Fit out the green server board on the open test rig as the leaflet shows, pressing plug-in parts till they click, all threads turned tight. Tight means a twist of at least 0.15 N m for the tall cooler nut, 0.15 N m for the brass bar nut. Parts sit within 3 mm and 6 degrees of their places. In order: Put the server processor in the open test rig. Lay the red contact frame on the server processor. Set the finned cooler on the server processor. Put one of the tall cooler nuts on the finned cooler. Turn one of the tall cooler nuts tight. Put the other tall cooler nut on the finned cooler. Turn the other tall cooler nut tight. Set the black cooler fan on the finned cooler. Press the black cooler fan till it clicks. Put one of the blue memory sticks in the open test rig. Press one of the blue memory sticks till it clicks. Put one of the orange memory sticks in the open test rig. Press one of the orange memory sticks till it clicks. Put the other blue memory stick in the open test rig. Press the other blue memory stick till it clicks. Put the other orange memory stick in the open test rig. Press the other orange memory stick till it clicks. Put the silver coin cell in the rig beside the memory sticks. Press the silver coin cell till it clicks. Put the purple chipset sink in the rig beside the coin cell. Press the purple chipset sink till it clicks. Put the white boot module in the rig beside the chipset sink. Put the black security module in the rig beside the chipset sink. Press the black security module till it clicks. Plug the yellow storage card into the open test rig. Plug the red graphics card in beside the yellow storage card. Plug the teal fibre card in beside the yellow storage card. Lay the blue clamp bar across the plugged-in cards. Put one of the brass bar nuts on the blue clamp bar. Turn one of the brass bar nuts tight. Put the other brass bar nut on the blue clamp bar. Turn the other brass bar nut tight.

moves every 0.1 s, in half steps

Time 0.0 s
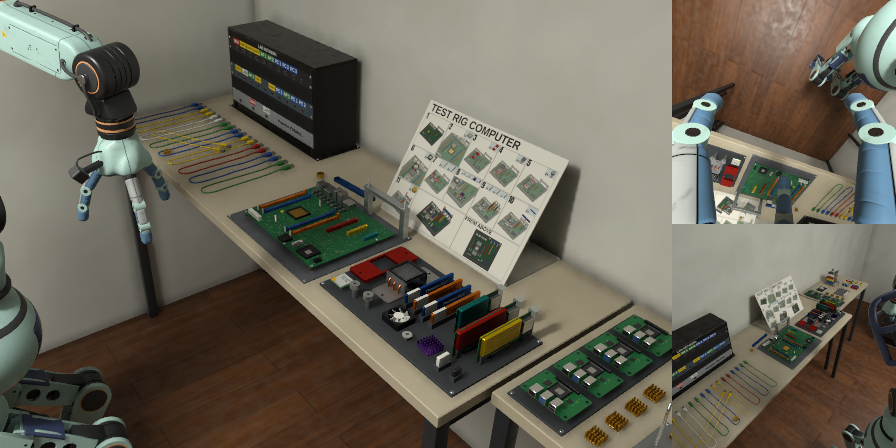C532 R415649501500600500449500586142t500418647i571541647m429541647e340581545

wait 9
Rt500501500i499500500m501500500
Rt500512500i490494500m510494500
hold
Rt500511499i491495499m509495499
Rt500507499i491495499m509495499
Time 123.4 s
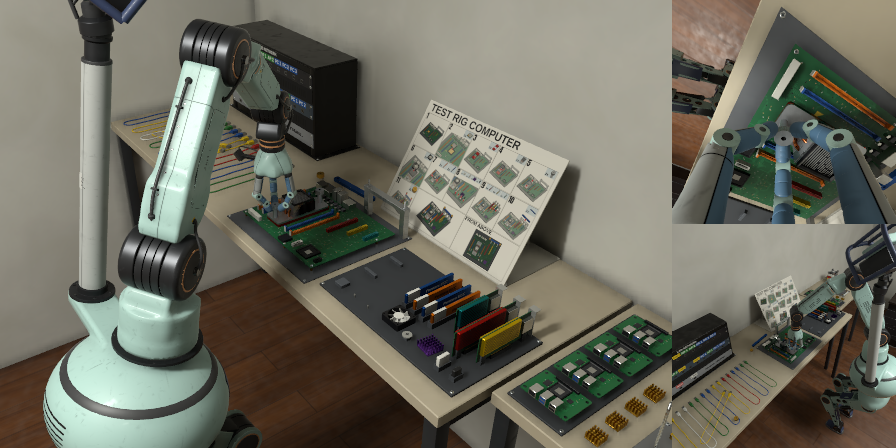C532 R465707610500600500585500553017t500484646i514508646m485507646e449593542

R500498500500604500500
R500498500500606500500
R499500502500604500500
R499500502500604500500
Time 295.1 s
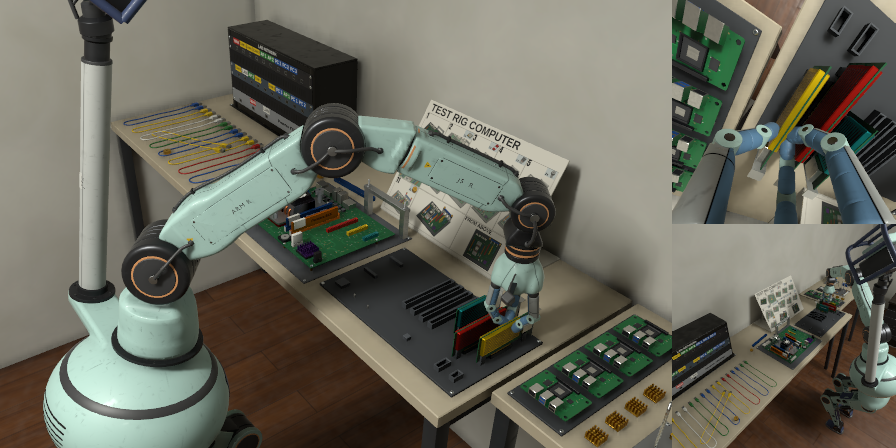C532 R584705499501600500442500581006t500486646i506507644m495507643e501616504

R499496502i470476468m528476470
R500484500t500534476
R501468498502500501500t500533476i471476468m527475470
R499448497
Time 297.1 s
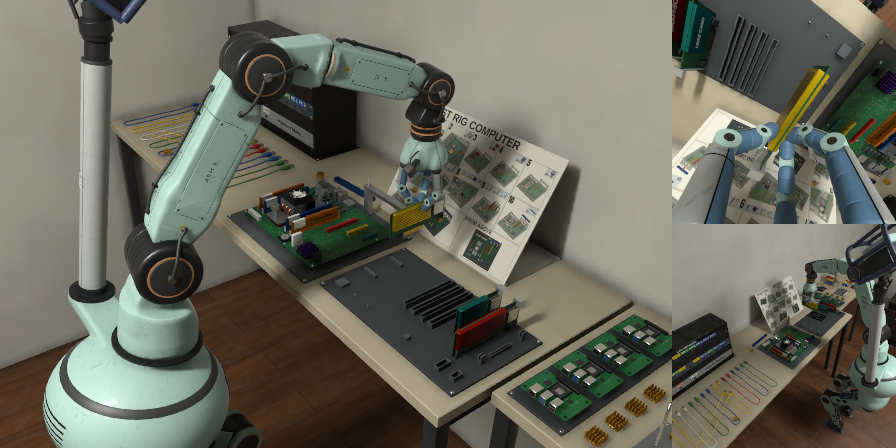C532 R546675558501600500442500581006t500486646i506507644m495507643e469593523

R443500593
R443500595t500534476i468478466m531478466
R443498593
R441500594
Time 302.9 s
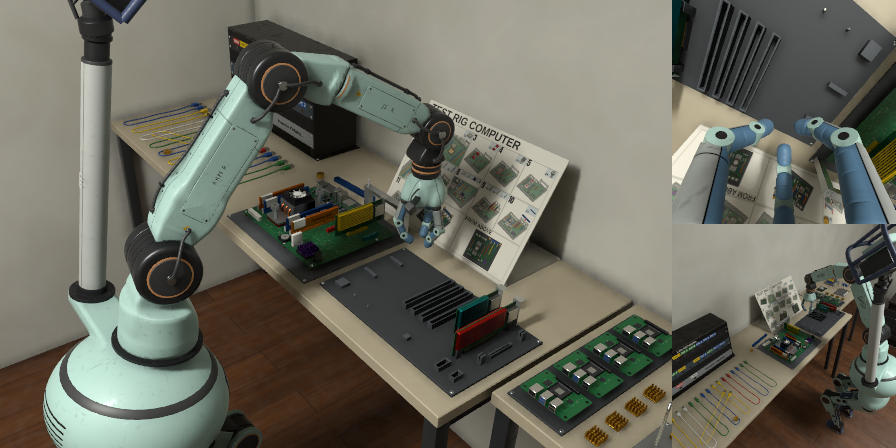C532 R548695554499600500442500581028t500478647i519511646m482511646e475597524

R553502412
R555500411
R554500409
R554500410501500498500
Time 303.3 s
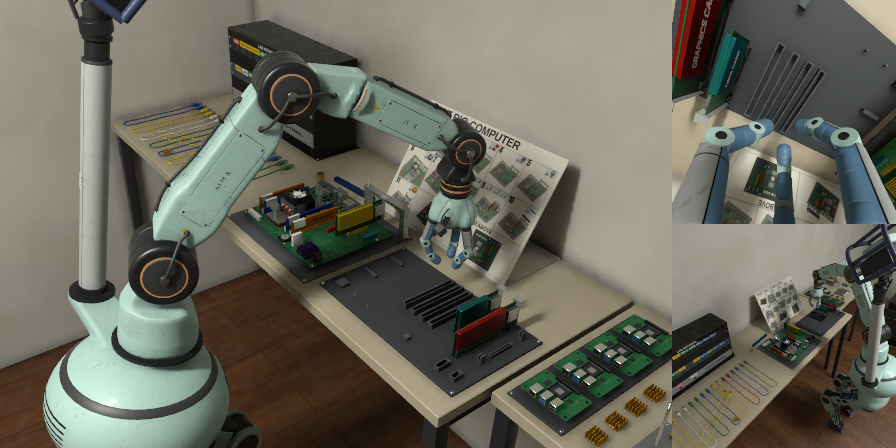C532 R559695537499600500442500581028t500478647i519511646m482511646e482600518

R552502414
R552500416
R547500423
R543502430
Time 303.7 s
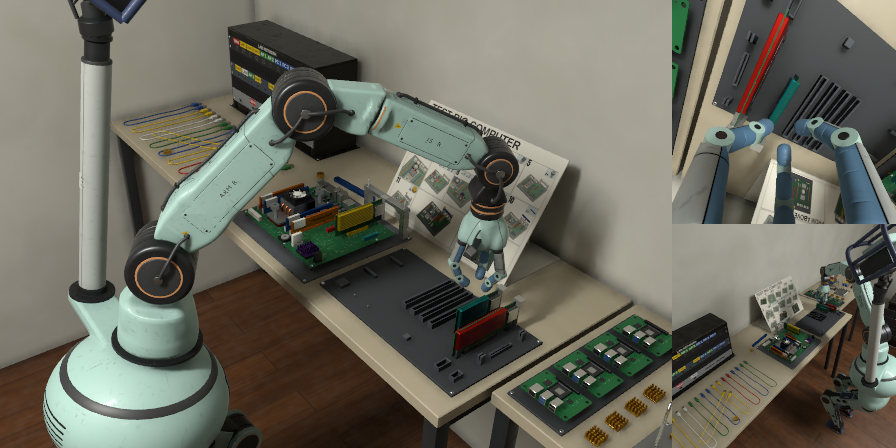C532 R570695519500600500442500581028t500478647i519511646m482511646e489605512

R534506444
R527510458
R515518475
R508520490
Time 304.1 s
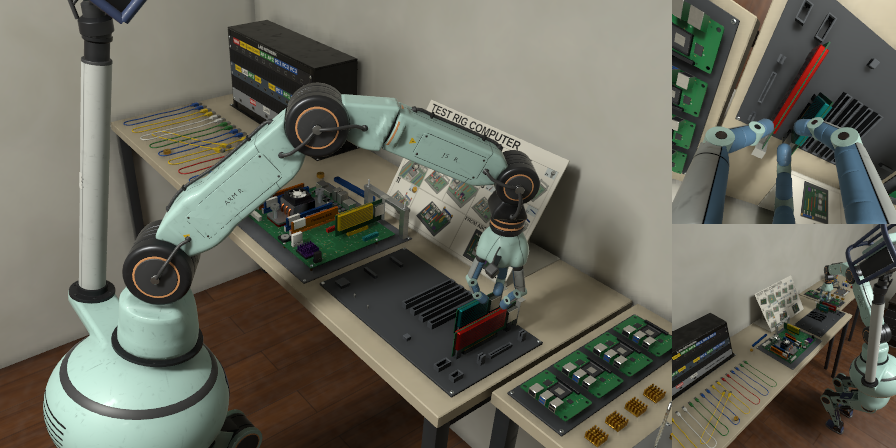C532 R577697507500600500442500581028t500478647i519511646m482511646e494609508

R501514498
hold
hold
hold
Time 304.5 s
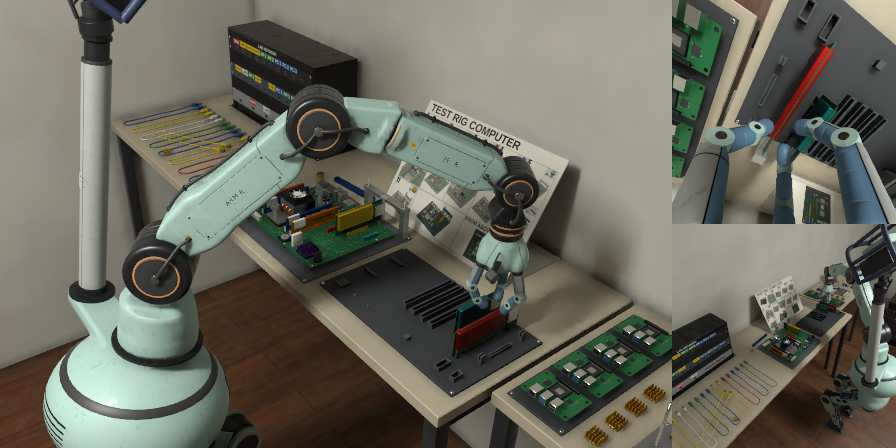C532 R577699507500600500442500581028t500478647i519511646m482511646e495610508

hold
R500514500502498501500
R500526500
R502530501
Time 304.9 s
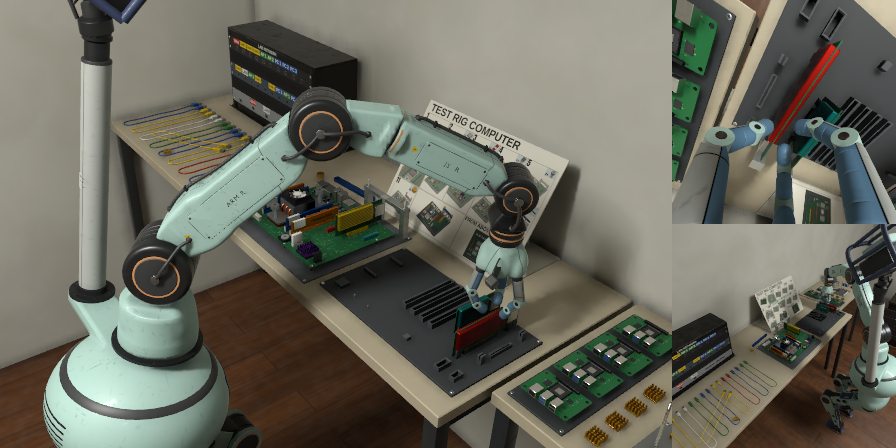C532 R578702507500600501441499581028t500478647i519511646m482511646e496611508

R500524500
R500514500
hold
hold
Rt500505500i496497500m504498500
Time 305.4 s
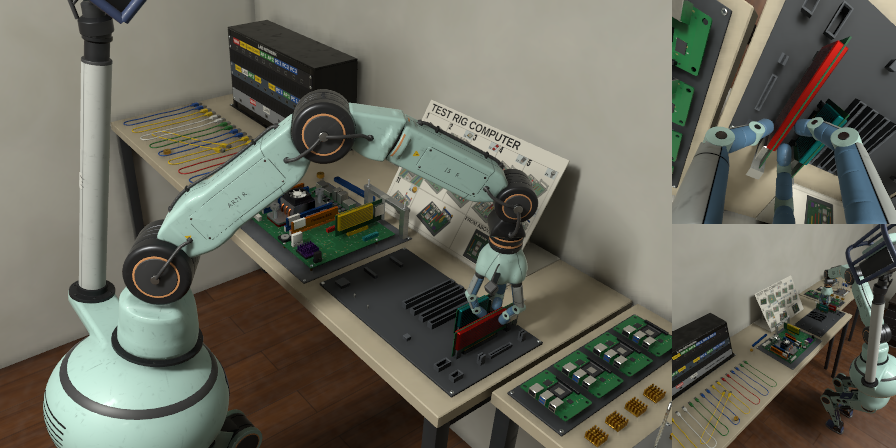C532 R578705507500600501441499581028t500478647i519511646m482511646e497612508

R498500499
Rt500505500m504498500
Rt500505500i496498500m504498500
Rt500501500i496498500m504497500
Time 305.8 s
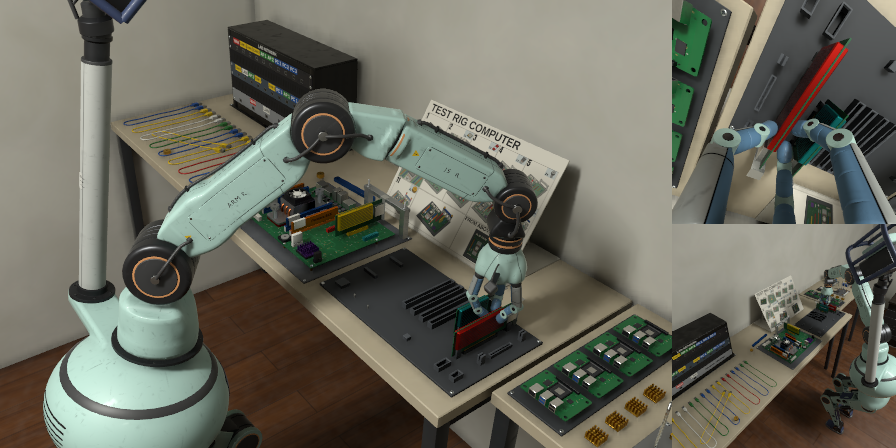C532 R577705507500600501441499581019t500483647i515509647m485509647e496612508

Ri495497500m502499500
Ri495497499m499500499
R500500500t500500499i495496499
Ri495496499m499500500
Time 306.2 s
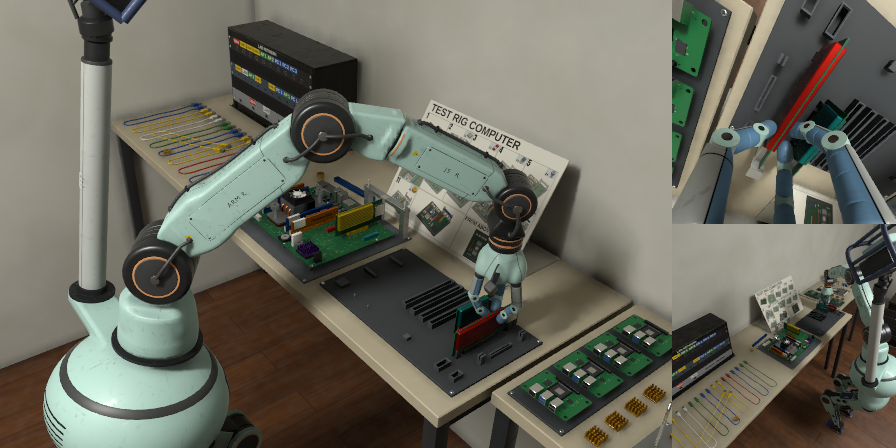C532 R577705507500600501441499581017t500481647i511507647m486509646e496611508

Ri495496499
Ri494496499m499500500
Ri494496499
Ri497498498m501499499
Rt500515493i482488487m517490490
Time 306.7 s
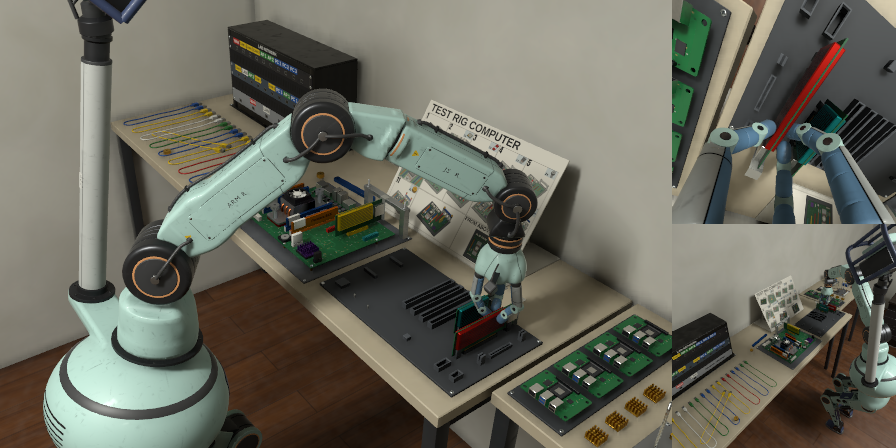C532 R577705507500600501441499581015t500481647i508506648m485508646e496611508

Rt500527484i469480470m531482476
Rt500535476i463476457m536479465
Ri466477460m531481470
Ri466477462m531480469
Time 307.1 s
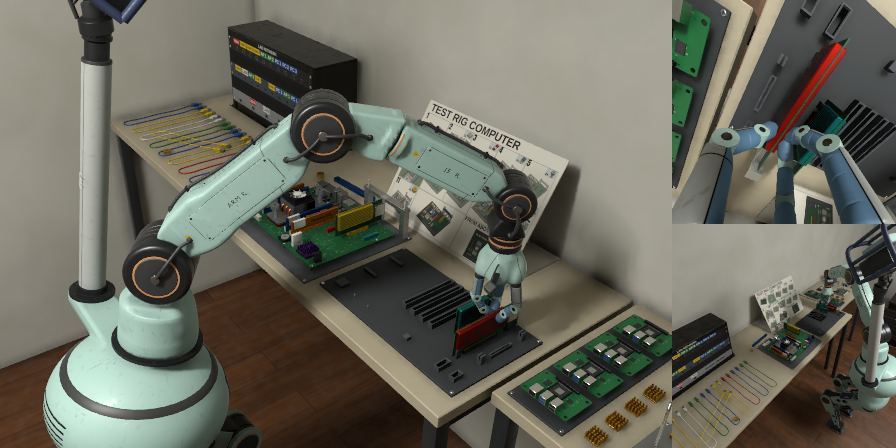C532 R577705507500600501441499581005t500484645i503505645m494506642e496612508

Rt500532477m531480469
hold
hold
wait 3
R500496500
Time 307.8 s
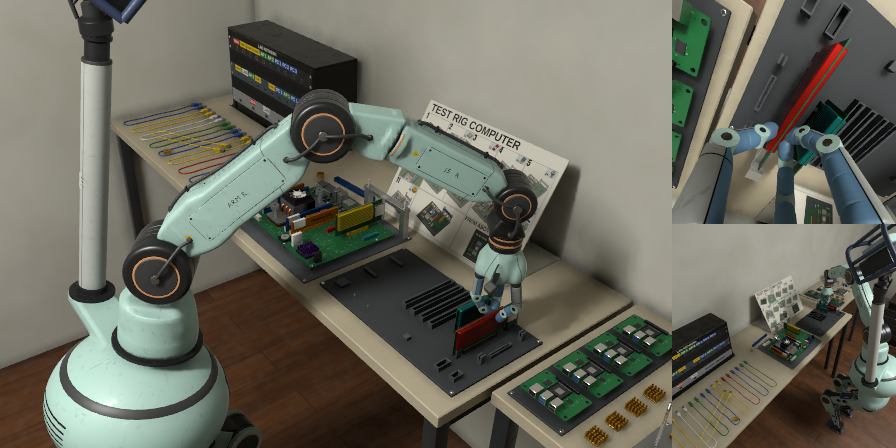C532 R577705507500600501441499581005t500484645i503506645m494506642e496612508

R500484500t500532478i467475462
R502468501
R502448501
R499430502
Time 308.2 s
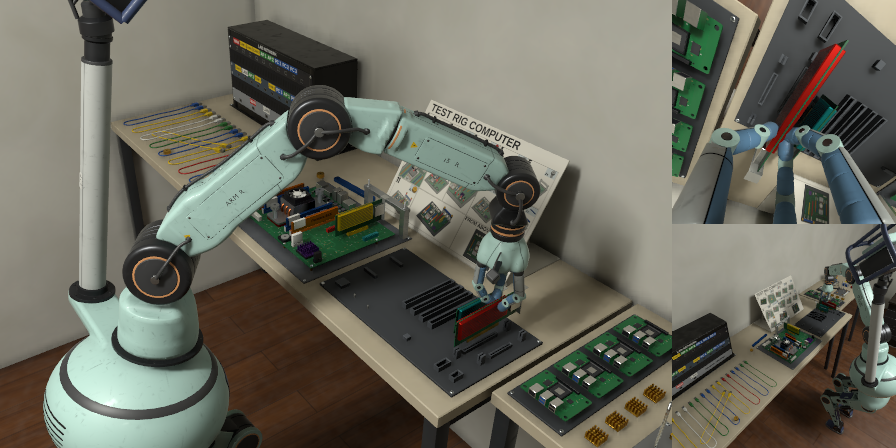C532 R578697507500600501441499581005t500484645i503506645m494506642e495610508

R495408509
R487402521
R472418545
R458438568
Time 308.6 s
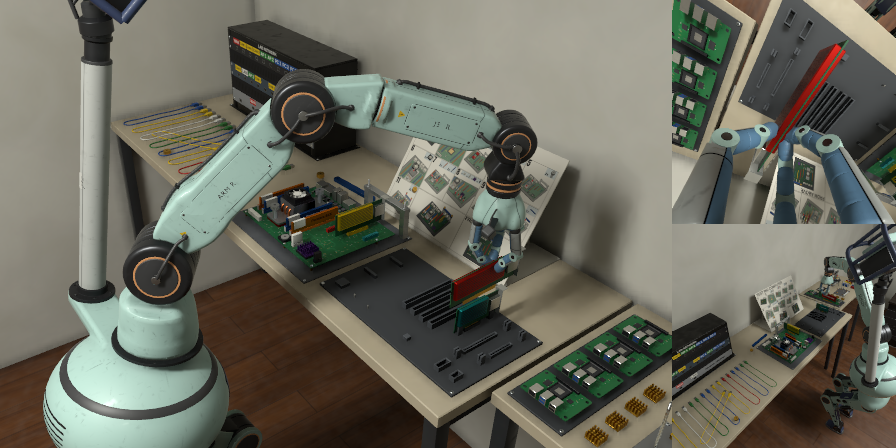C532 R573678514500600501441499581005t500484645i503506645m494506642e489604509

R446464583
R442484590
R443496595
R443498595
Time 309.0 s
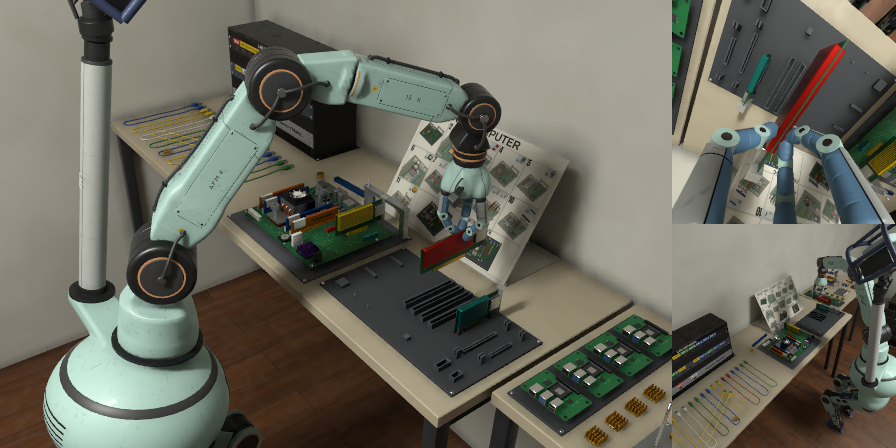C532 R561675533500600501441500581005t500484645i503506645m494506642e478597516

R441500594
R441500592
R443498593
R443498593
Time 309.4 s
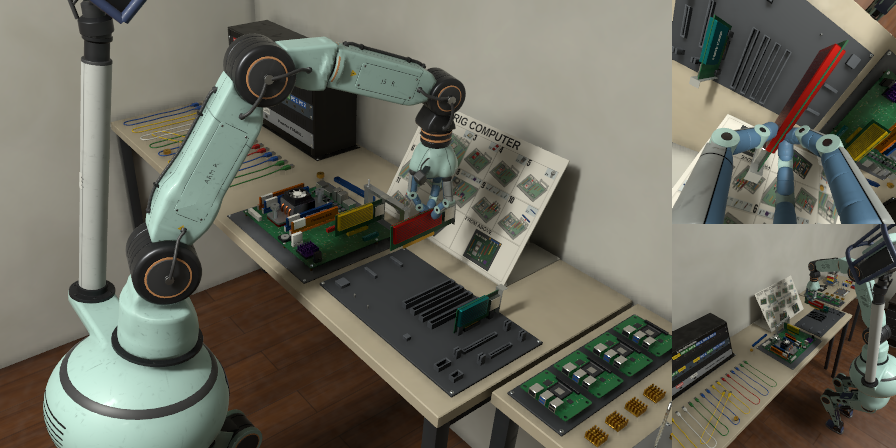C532 R550675551500600500441500581005t500484645i503506645m494506642e470593521

R441500594
R441498592
R441498594t500532477i468474462
R441500594
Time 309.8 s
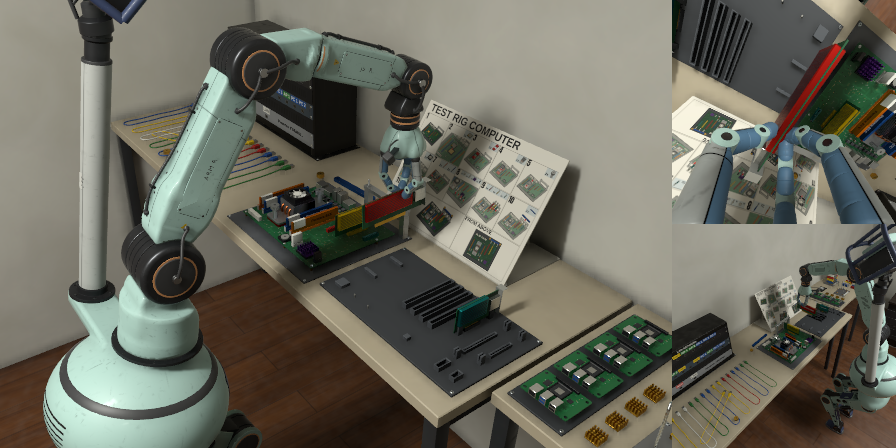C532 R536675571500600500441500581005t500484645i503506645m494506642e465592526

R443500593
R443500595
R443500593
R441502592
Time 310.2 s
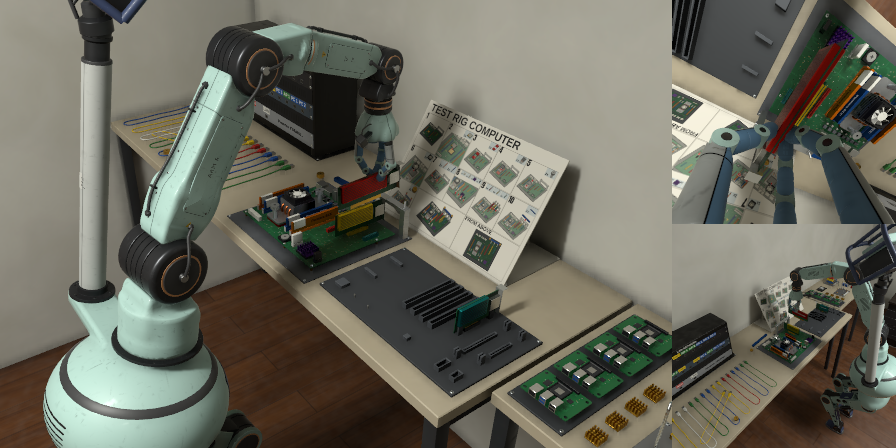C532 R524675591500600500441500581005t500484645i504505645m494506642e463593532

R445518589
R450540580
R464560557
R478570535
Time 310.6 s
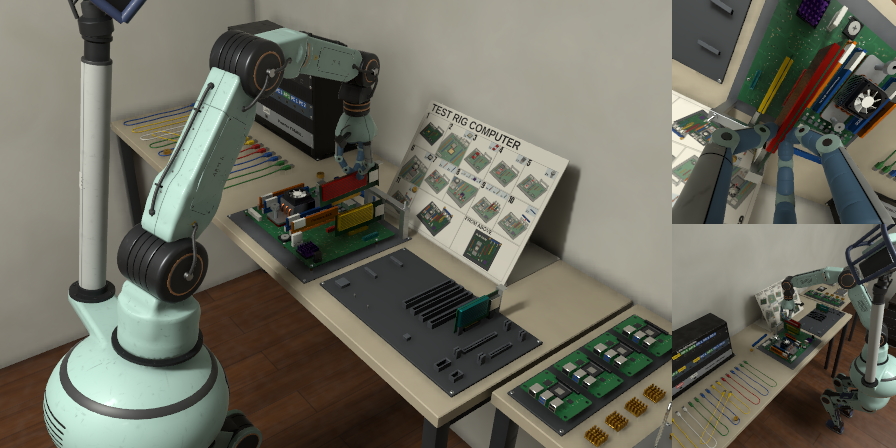C532 R513685609500600500441500581005t500484645i504505645m494506642e463597541

R490568518
R498556506
R500544500
R501532498
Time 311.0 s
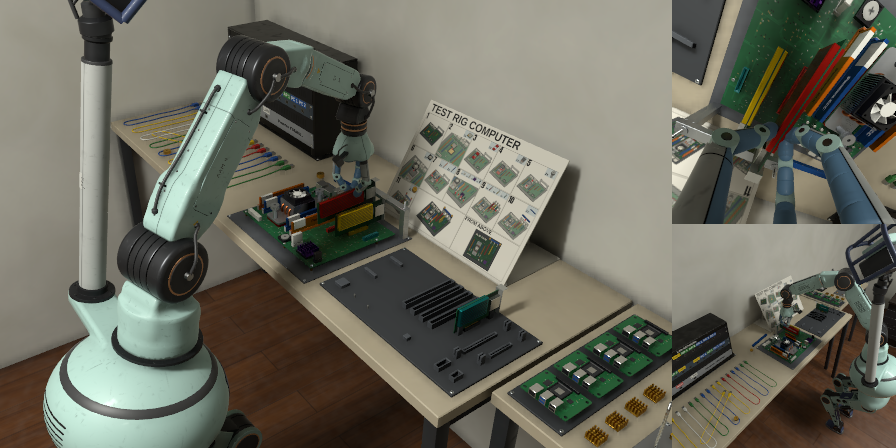C532 R512697610500600501441499581005t500484645i504505645m494506642e465600545

R501516498
R500504500
R500498500
Rt499532477i469473462
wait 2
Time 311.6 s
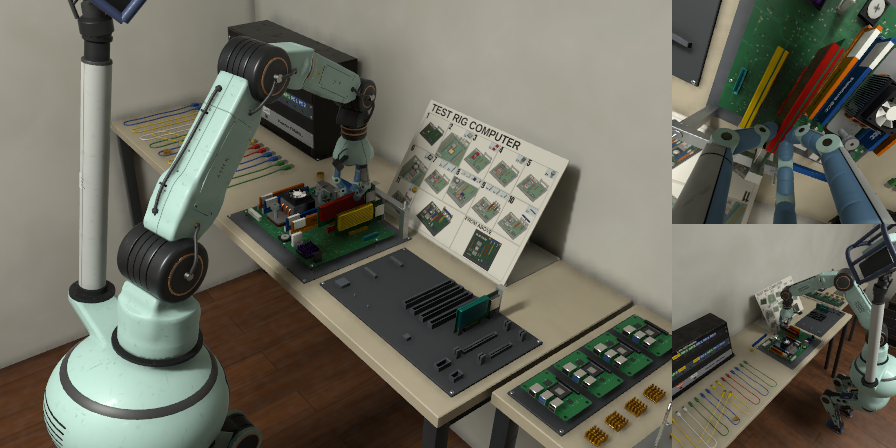C532 R512698610500600501441499581005t500484645i504505645m494506642e466601545

R498500499499502502500
R498506499499502504500
R498510499497500503500
hold
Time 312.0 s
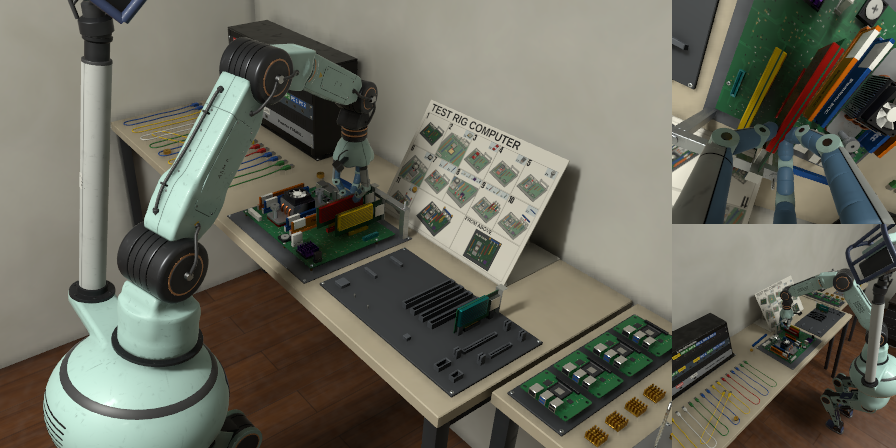C532 R512700610498600500442499581005t500484645i504505645m494506642e466602546

R498502499497500501500
R500502500
R500506500
R500506500
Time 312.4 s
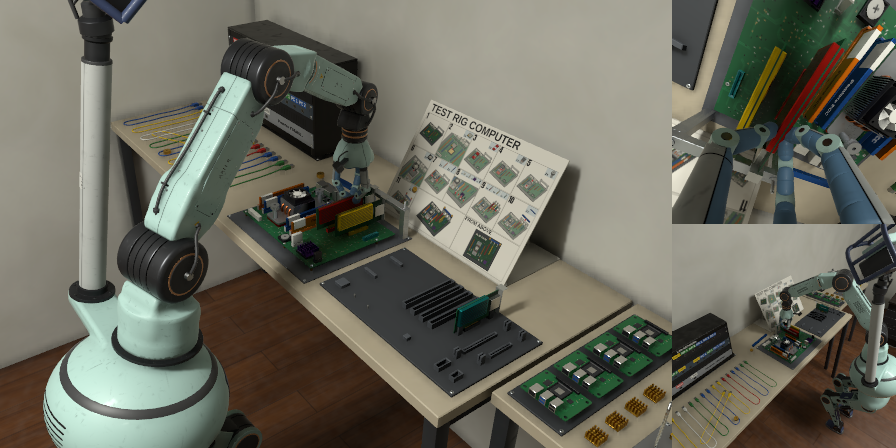C532 R511701610498600499442500581005t500484645i504505645m494506642e467602547

R500506500
hold
R500500500
hold
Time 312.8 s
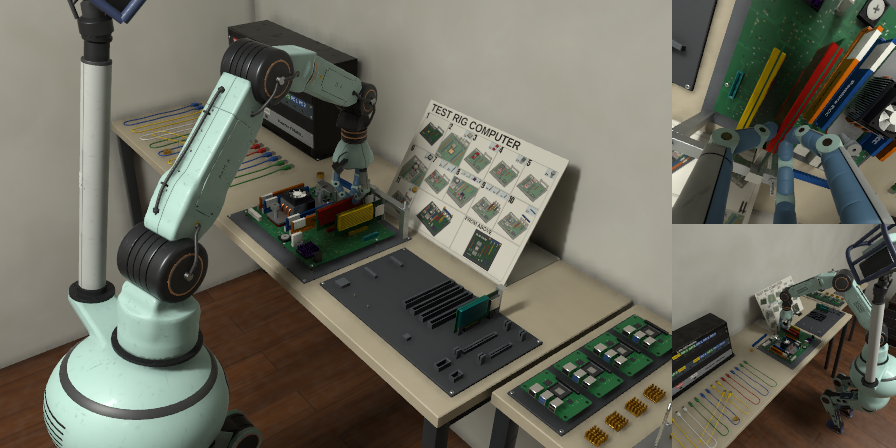C532 R511701610498600499442500581005t500484645i504505645m494506642e467603547

hold
Ri469473463
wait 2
R502504501
R502510501
R500514500
R500516500500500500500
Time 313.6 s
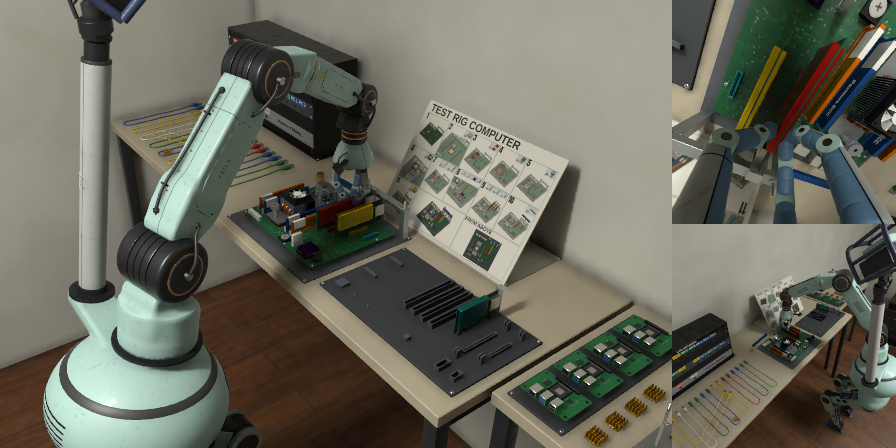C532 R512701610498600499442500581005t500484645i504505645m494506642e467603547

R500518500
R500522500
R499524497
R499526497t500532479i465477461
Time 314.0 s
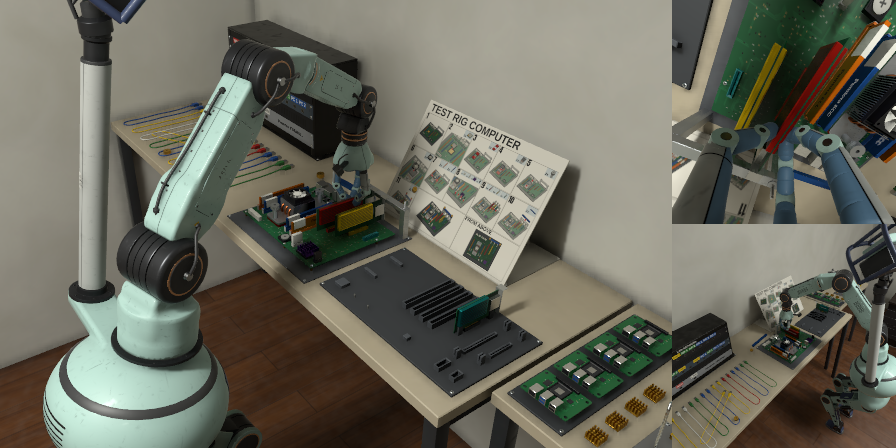C532 R512702611498600500442499581004t500484645i504505645m494506642e467603547

hold
hold
hold
R500514500t500517491i480486483m517488487
R500508500t500501500i499500500m501500500
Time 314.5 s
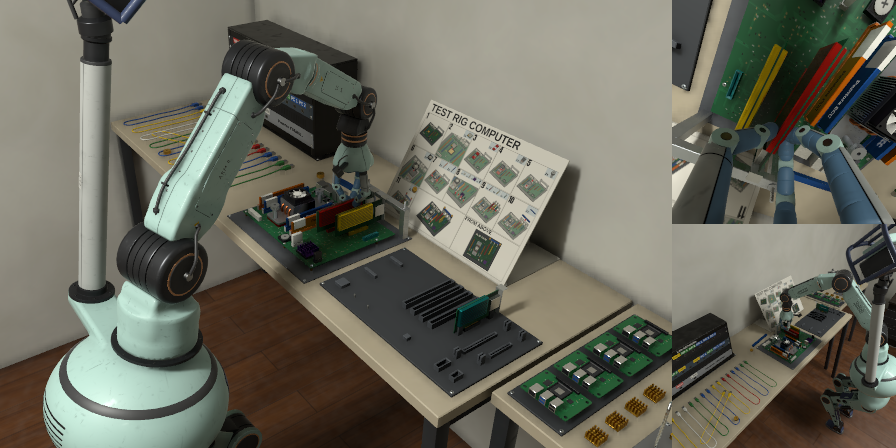C532 R512703610498600499442500581005t500484645i504506645m494506642e467603547

Rt500498500i502501500m498501500
R498508499t500497500i502501500m498501500
R500498500
R500484500
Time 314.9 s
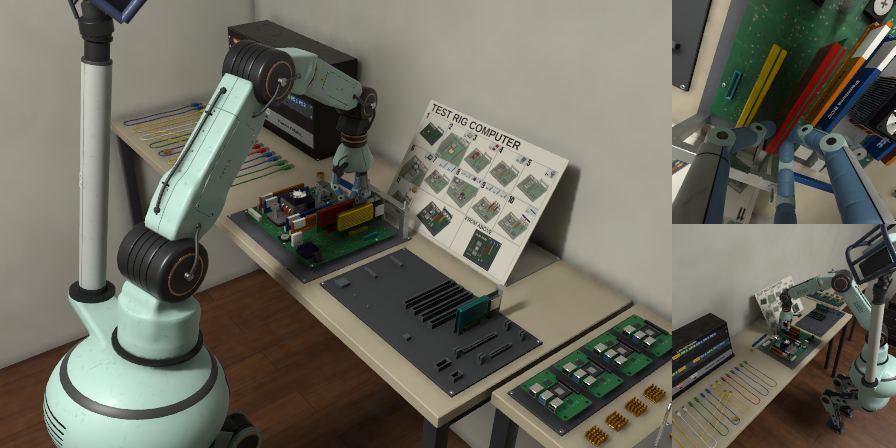C532 R512703610498600499442500581012t500481645i507508646m492508643e467603547

R500476500
R500478500
Rt500501500i500499499
R500496500i508503500m496501502
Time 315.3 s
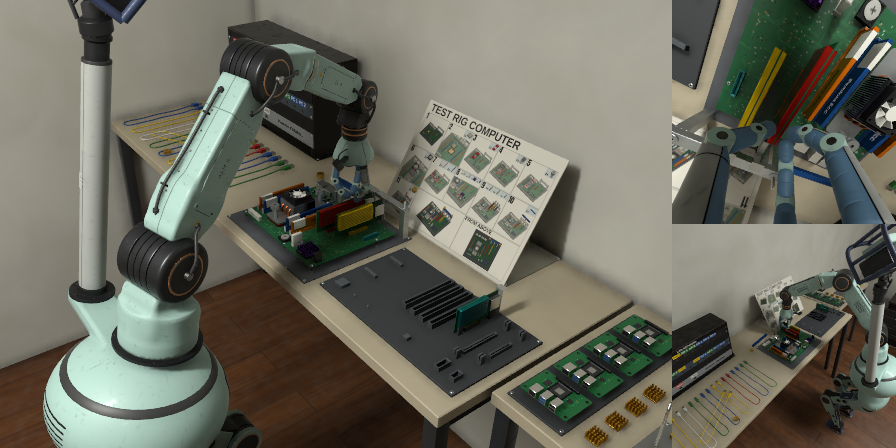C532 R512699610498600499442500581011t500481645i507507645m491508643e466602546

Rt500500501i510503501m494502503
Rm493502503
R501498498t500497501i507502501m493502502
R505486491
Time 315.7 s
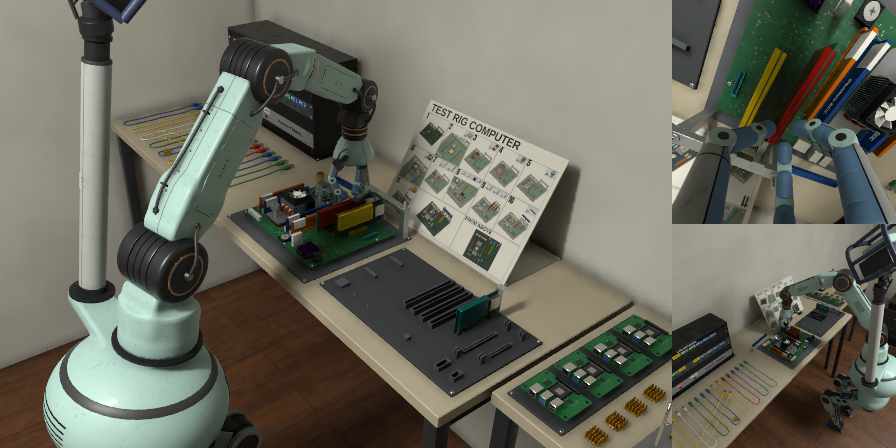C532 R512698610498600499442500581024t500480646i517511646m484510646e466602546

R513474479m496501501
R527480456
R541492434i501500500
R551500418
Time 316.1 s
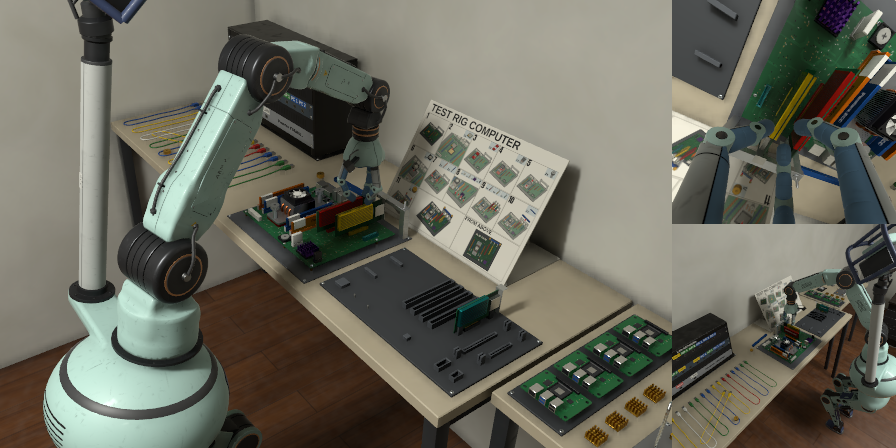C532 R519695599498600499442499581027t500479646i519511646m481511647e467599541

R555500411501500498500
R557500407
R559500406
R559500406
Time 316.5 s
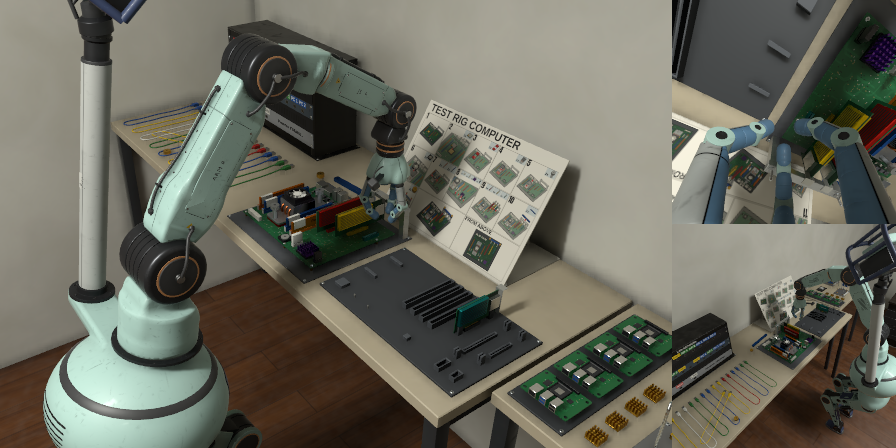C532 R530695581498600500442499581028t500479646i519511647m481511647e469596533

R556500409
R556500409
R559500406
R559500406501500498500
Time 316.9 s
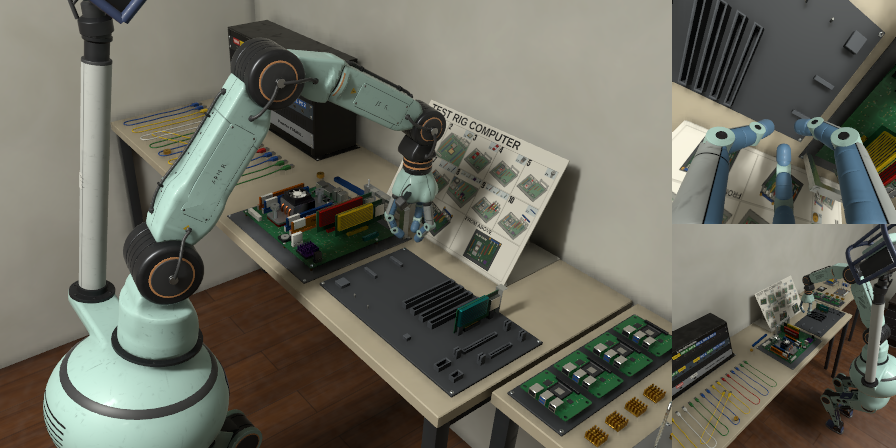C532 R542695562498600500442499581028t500479646i519511647m481511647e473596526

R557502405
R557500407
R558500410
R558500410499500497500
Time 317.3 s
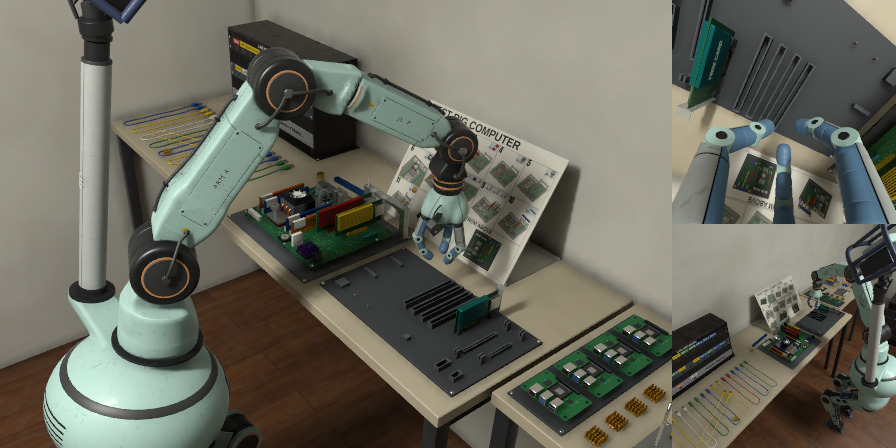C532 R557695539499600501442499581028t500479646i519511647m481511647e479598520

R554502410
R552500414
R547502423
R538504439
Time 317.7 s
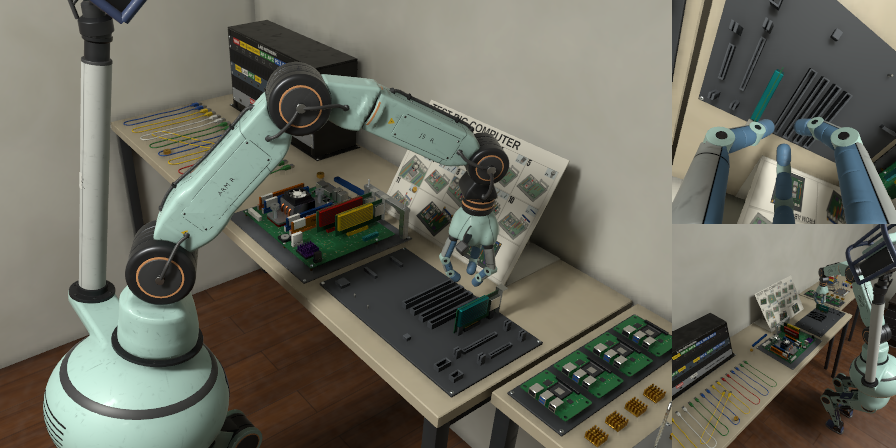C532 R568696521500600501442499581028t500479646i519511646m481511647e486602514

R531508453
R518518472
R508522490
R501516498
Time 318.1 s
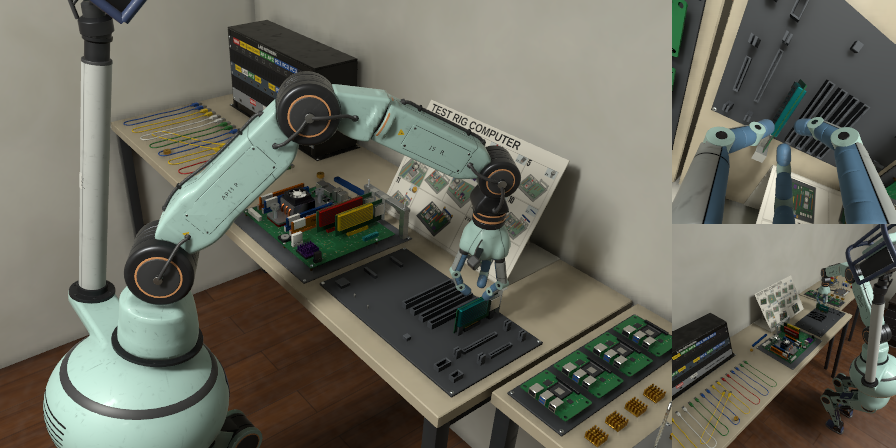C532 R571699516500600500442499581028t500479646i519511646m481511647e490606512

hold
hold
hold
hold
R500512500
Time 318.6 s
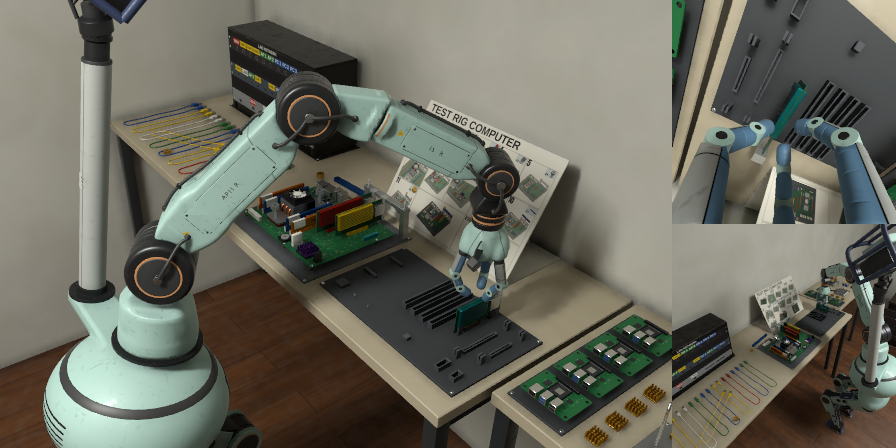C532 R571699516500600500442500581028t500479646i519511646m481511647e490606512

R501526498
R503528499
R502522501
R500514500
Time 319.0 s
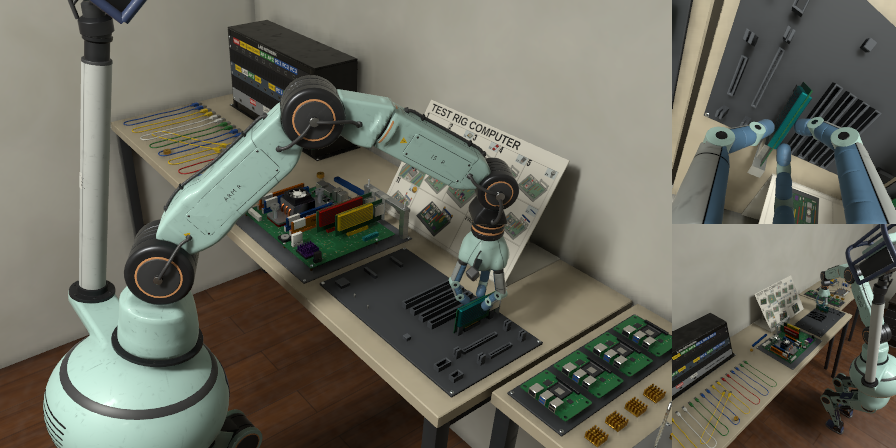C532 R571705516500600500442500581028t500479646i519511646m481511647e492607512

hold
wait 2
Rt500504500i496498500m504498500
R498498499
Rt500504500i496498500m505498500
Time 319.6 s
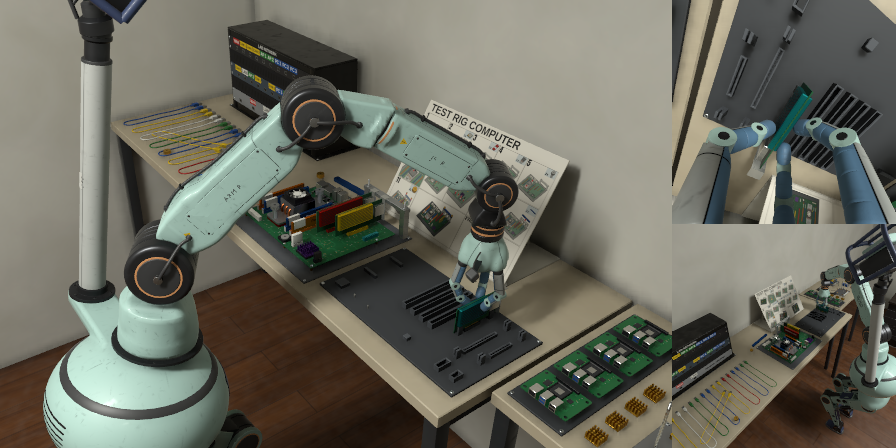C532 R571705516500600500442500581024t500480646i518510647m482510647e492607512

Rt500504500i496497500m505498500
Rt500504500i496497500m505497500
Rt500499500i495497500m500499500
Rt500506497i492495496m508495496
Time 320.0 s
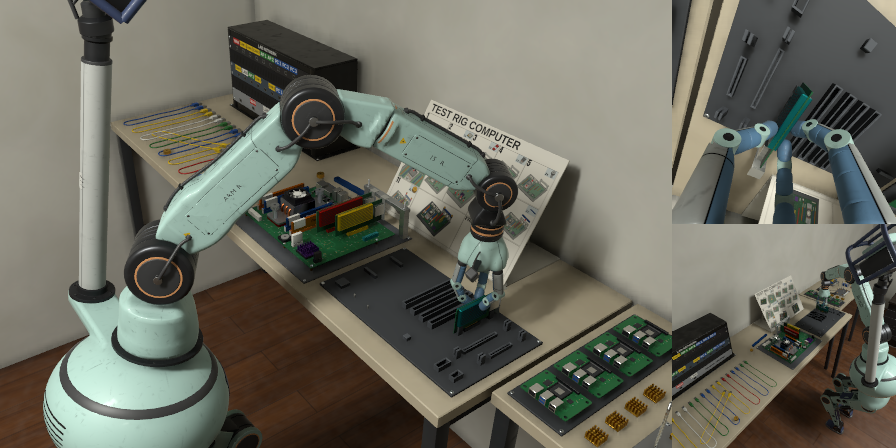C532 R571705516500600500442500581017t500483647i514509647m487509647e492607512

Rt500520489i477486483m524485483
Rt500532479i466479467m536479467
Rt500534476i467478465m534478465
Rt500534476i470478469m530478468
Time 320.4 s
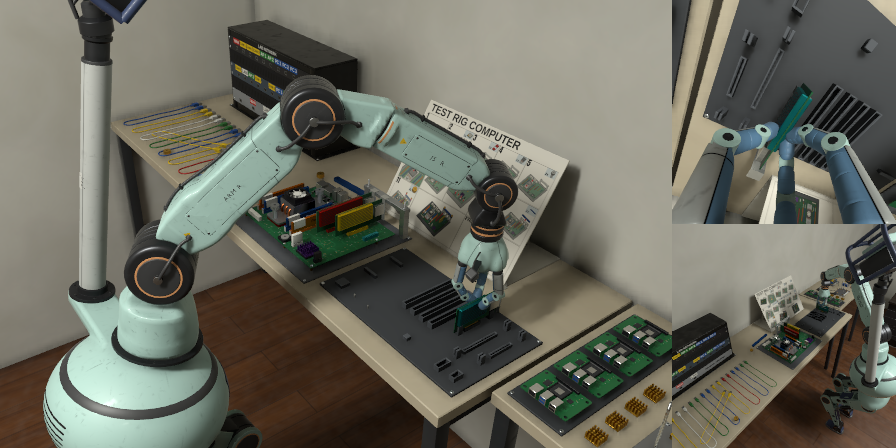C532 R571705516500600500442500581006t500485645i506507643m495507643e492607512

Ri469479467
Rt500533477m531478466
hold
Rt500532477
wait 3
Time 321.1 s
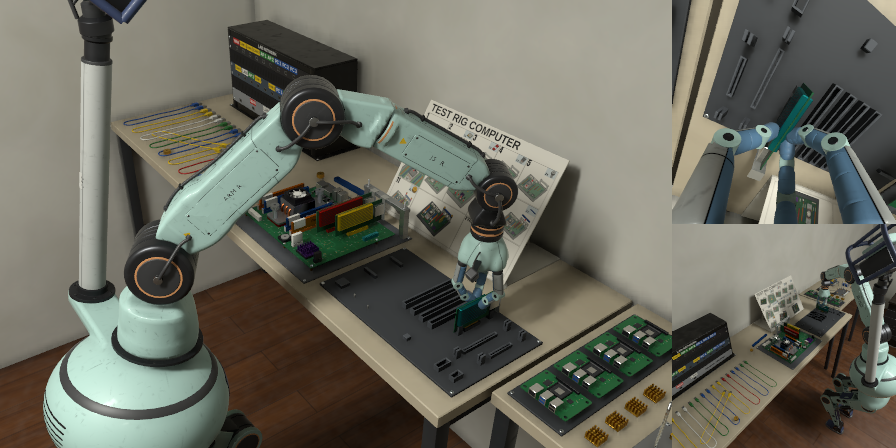C532 R571705516500600500442500581006t500486645i505507643m495507643e492607512

R500492500
R501478503
R501458503
R500438500
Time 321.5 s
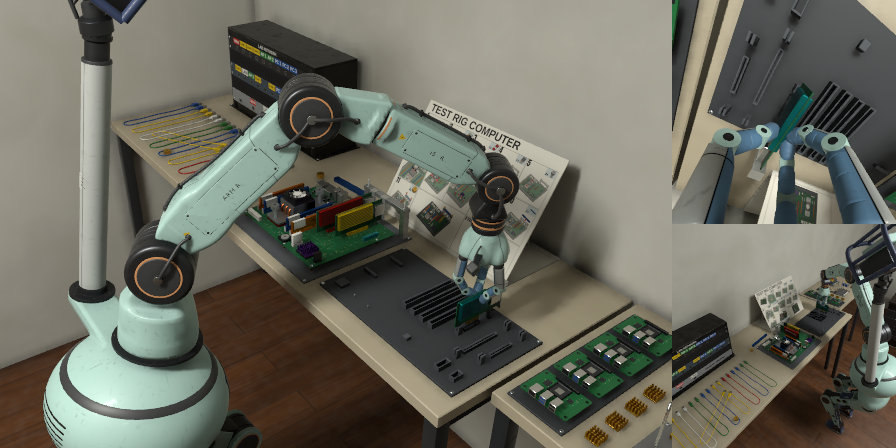C532 R571701516500600500442500581006t500486645i505507643m495507643e491606512

R497418501
R496404505
R489404520
R475410542
